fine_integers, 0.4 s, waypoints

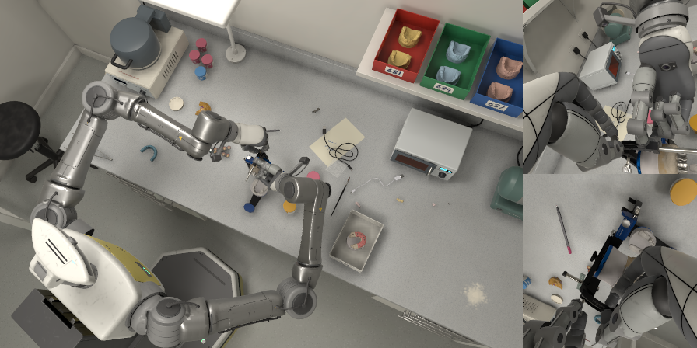R 623 -106 265, 0 100 -5, 0 -5 -100, 0, tips 18 41 122, 19 60 124, 7 49 67, -11 47 60. L 658 -102 291, 6 -5 -100, -67 73 -7, 0, tips 17 -38 134, 18 -60 135, 7 -48 68, -11 -47 60. Base. Camera 359 -541 1599, 17 28 -95, 61 -78 -12
62283,-10641,26519,-16240,-1,-61,0,1803,4052,12193,1908,5995,12364,681,4884,6742,-1095,4673,5963,65801,-10217,29143,-11269,28884,-1002,0,1652,-3806,13387,1774,-6004,13489,694,-4845,6771,-1067,-4682,6009,0,0,0

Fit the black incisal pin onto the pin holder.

62249,-10640,26506,-16249,-9,-70,11,1811,4891,11884,2015,5263,12023,678,4892,6742,-1095,4678,6002,65792,-10260,28726,-11187,28642,-716,0,1667,-4790,13072,1930,-5142,13227,689,-4847,6763,-1066,-4688,6009,-3,14,2
